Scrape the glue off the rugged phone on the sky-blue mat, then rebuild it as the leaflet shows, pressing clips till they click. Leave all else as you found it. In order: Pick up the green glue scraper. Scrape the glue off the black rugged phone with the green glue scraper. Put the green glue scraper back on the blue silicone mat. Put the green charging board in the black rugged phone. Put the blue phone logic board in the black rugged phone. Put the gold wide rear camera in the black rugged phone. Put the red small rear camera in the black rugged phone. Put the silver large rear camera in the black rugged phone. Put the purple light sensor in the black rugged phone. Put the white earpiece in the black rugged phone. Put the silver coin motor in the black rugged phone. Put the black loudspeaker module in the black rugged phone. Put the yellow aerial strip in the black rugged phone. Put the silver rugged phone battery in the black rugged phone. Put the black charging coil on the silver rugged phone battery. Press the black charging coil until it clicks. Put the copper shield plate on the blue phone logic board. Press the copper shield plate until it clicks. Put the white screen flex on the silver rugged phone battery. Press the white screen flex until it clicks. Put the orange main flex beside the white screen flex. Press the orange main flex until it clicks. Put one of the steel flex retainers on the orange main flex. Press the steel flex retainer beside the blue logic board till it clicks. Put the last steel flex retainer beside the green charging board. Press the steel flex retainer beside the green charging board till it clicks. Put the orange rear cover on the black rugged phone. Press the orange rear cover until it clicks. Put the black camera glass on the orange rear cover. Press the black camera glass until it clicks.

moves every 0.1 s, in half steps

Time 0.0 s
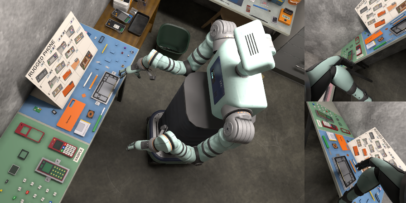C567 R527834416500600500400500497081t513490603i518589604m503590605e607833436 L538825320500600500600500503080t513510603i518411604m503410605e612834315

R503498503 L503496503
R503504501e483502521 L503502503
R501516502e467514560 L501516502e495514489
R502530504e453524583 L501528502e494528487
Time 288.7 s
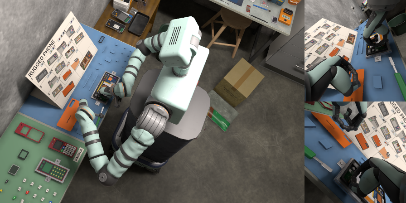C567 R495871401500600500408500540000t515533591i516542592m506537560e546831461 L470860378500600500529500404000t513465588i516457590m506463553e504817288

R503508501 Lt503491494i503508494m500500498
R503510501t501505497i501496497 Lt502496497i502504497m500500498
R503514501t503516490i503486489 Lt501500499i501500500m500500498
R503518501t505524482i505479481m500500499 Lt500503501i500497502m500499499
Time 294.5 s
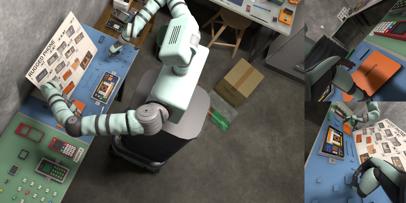C567 R506860461500600500411500455000t514535588i516543590m506537555e573783519 L453868375500600500408500540080t513511603i518413605m503410605e468792334

Rt503512491i504488491m500500498
Rt502508494i503492494m500500498
Rt501503497i502496497m500500498
Rt501499500i502501500m500500498
Rt500497501i500503501m500501499
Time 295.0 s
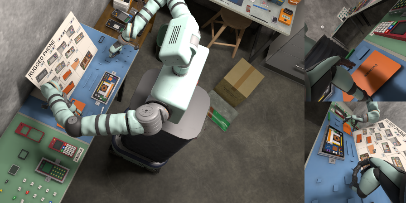C567 R506860461500600500411500455000t514534588i519543590m506537551e573783519 L453868375500600500408500540080t513511603i518413605m503410605e468792334

Rm500500502
Rt501504497i500496497m500500504
Rt503516489i503485488m500499504
R502496495t500491502i499510502m499499509
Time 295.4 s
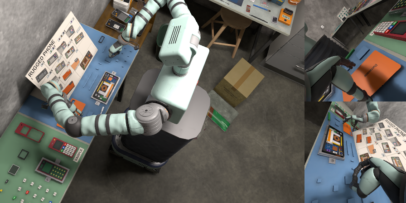C567 R506860461500600500411500455000t514535587i517543589m506537555e573783519 L453868375500600500408500539080t513511603i518413605m503410605e468792334

R500496485500502500500t500486503i498516503
R497498468500508500500
R492498442500516500500t500493501i499507501
R489498420501524502500i499501500e454564470
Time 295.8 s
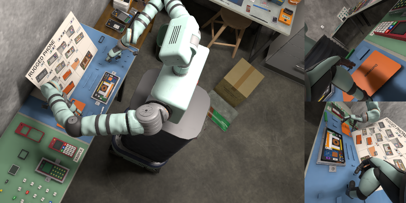C567 R504860452500600500407500463013t514522590i516558592m505536562e570789517 L453868375500600500408500539080t513511603i518413605m503410605e468792334

R487498403499532503500t500501500i499499500
R485498395499540503500i499498500
R484498392500546504500
R485500391502550504500e436604388
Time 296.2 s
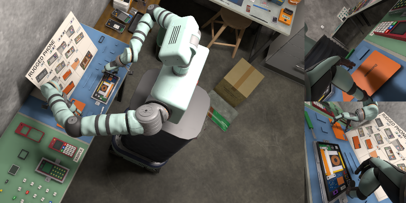C567 R500860429498600500400498494011t514523590i514556592m505536562e557809502 L453868375500600500408500539080t513511603i518413605m503410605e468792334

R486510393502548504500t500501500i500499500e447598373
R487520394502542504500e465588365
R488530401502534504500e481570371
R489534415501526502500e490546391
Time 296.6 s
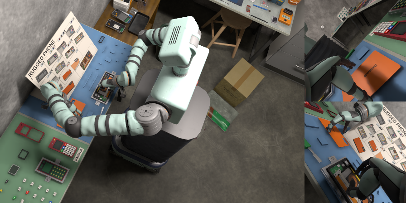C567 R497866407497600501403496523010t514524590i515556592m505536562e548828474 L453868374500600500408500539080t513511603i518413605m503410605e468792334

R494528441501518502500
R498518466499510503500
R500508485t500501501
R501500497500500500500
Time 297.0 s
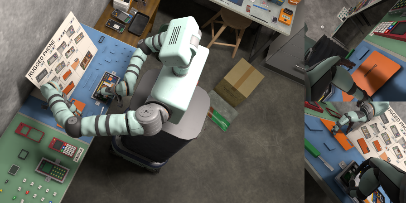C567 R495869400496600501405496530010t514524590i515556592m505536562e548832462 L453868374500600500408500539080t513511603i518413605m503410605e468792334

hold
hold
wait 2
R503498503
hold
